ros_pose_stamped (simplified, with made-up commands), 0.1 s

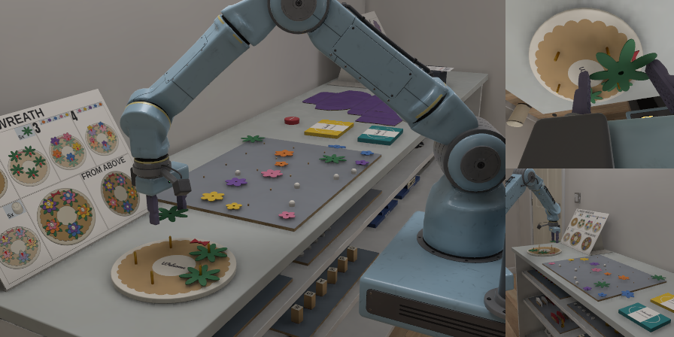R 562 276 89, 0 0 -100, -8 -100 0, 65. Base. Camera -146 1094 563, 49 -81 -34, -86 -51 -3
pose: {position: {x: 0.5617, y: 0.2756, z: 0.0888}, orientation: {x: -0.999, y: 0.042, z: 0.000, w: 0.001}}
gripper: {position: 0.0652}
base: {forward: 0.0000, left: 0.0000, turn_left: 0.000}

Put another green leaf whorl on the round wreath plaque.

pose: {position: {x: 0.5432, y: 0.3254, z: 0.0888}, orientation: {x: -0.999, y: 0.045, z: 0.000, w: 0.001}}
gripper: {position: 0.0558}
